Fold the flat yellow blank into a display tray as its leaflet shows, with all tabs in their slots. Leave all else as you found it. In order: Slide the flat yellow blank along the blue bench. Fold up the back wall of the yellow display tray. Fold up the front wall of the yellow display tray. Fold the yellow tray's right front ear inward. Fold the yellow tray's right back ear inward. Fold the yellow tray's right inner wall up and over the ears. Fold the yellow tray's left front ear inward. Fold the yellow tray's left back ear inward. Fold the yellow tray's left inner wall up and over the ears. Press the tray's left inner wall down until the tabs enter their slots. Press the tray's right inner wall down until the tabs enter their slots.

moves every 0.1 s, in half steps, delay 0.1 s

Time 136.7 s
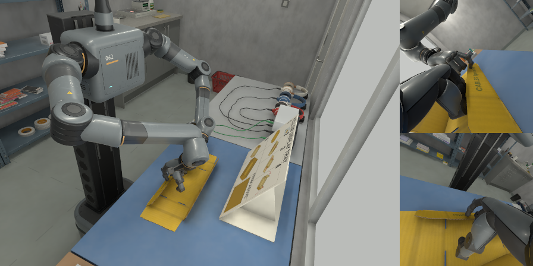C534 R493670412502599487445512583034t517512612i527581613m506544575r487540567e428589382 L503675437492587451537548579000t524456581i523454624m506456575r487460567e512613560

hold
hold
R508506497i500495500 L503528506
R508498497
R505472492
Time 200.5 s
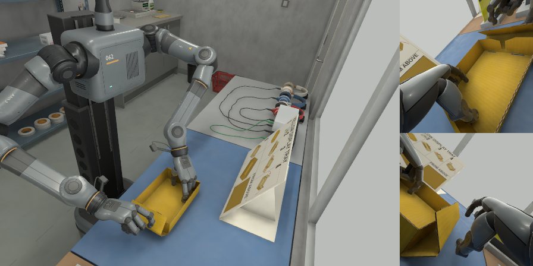C534 R473666362551585484581447475035t517510617i527580613m506544574r487540567e349617405 L498675411492600496442499581046t517496622i527411623m506456575r487460567e516581506

R507514511498508498500t500500496i500502500m500500501r500501500
R511508515500508500500t500502498i500499499m500499500r500501500 Li500502501
R516504522502506504500t499494494i500506497m500500502r500500502
R520500524503502508500t499495498i500505500 Lt504496501
R522496526505496510500 L498530502
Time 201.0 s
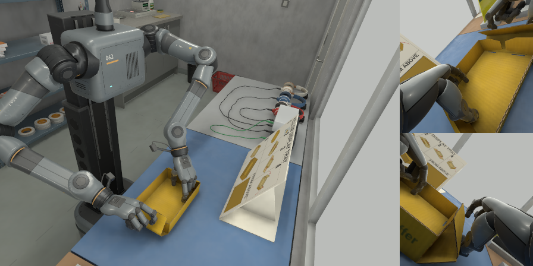C534 R475668367549585481580447471028t517515612i527576610m506544574r487540566e349622410 L498675411493600496442499581046t517497622i527411624m506456575r487460567e516581506

R522496528507488515500
R524498528508482519500t501498500i500501501 Lt505495500
R522500524508480523500 Li500501500
R520502520508478527500t501499500
R515506513506476525500 Lt505495501
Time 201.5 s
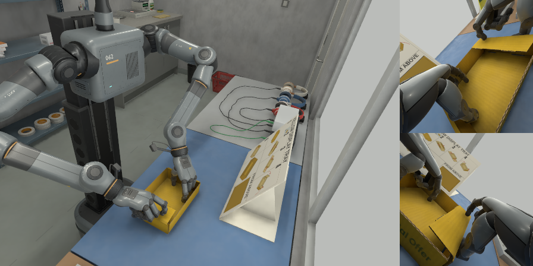C534 R479667375536593491591463480035t517511611i527581613m506544575r487540567e355605393 L498675411493600496442499581046t517496622i527411624m506456575r487460567e516581506

R510504505504476520500 Lt505495501
R506502501503486512500t503500500 Lt505494501
Li500501500
Rt503501500
Lt505493501
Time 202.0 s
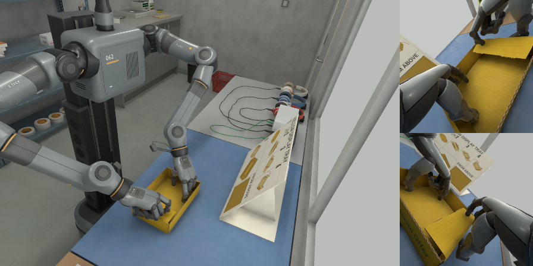C534 R479667376525597497596475491036t516510612i527581613m506544575r487540567e365587382 L498675411492600496442499581046t517497623i527412624m506456575r487460567e516581506

R504504500502498502500
R508508505503494510500 Lt505492501
R510510505502492520500t503501500
R510514503502496526500
R508518501504500526500
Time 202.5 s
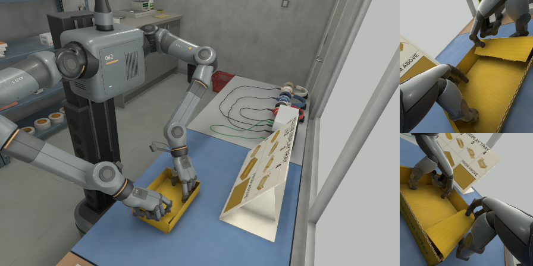C534 R479668376516599498599484495035t517511612i527581613m506544575r487540567e370581379 L498675411493600496442499581046t517497623i527412624m506456575r487460567e516581506

R504516502502502520500i500499501
Lt505492501
Rt503501501 Lt505491501
hold
Li500501500
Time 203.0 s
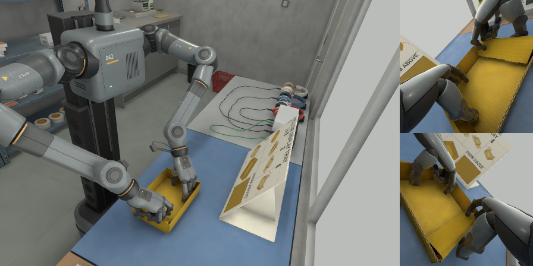C534 R479670376505600499600495494034t517512612i527581614m506544575r487540567e378575376 L498675411492600496442499581046t517496623i527411624m506456575r487460567e516581506

R504506502498500502500t503496506i500503505
R498502502488500505500t503491511i501509511
R492500501477502508500t504493510i501509511 Li500501500
R490502499471506509500t503498505 Lt505491501
R492504495467508507500t502503501 L500530502496498498500i500501500
R497508494467508505500t500502500i500498501
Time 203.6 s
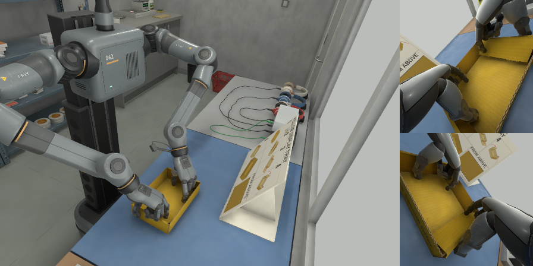C534 R477669376499599484600499492047t520504623i528592625m506544575r487540567e376575377 L498675411492600496442498581046t517496623i527411623m506456575r487460567e516581506

R501512490467508505500t498504500i500496501 Lt505491501
R501514486469508505500t497511499i499487500m500500497r500500497
R499514484472506503500t498521498i498477499
R497512484484506503500t501530495i497467495m500500497r500500497
R497514486t503523496i498471496m500500497r500500497
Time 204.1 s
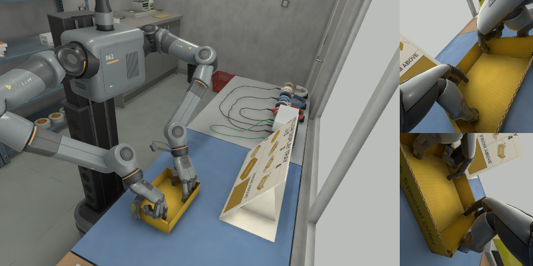C534 R476670374495590457599499487035t516514622i527587626m506544573r487540565e379582376 L498675411492600496442498581044t518495623i527411623m506456575r487460567e516581506

R497520488498504502500t503510499i499481497m500500497r500500497 L500530500
R497526490t502496501i500494499m500500497r500500497 Lt503492500i500499500
R495532488t502492502i500499500m500500497r500500497
R495538488500504504500t503491502i500502501m500500497 Lr500501499
R493544485t504493502i501504501m500500497r500501497 Lt502493501
